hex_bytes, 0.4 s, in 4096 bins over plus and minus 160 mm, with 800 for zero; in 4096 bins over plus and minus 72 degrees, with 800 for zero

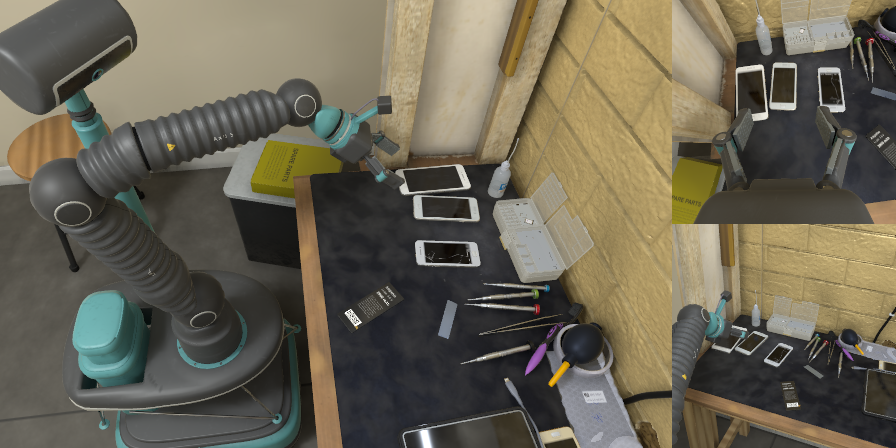R 116 657 676, 77 64 1, 2 0 -100, 80. Camera 790, 0 78 63, 100 0 0

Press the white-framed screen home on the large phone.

done
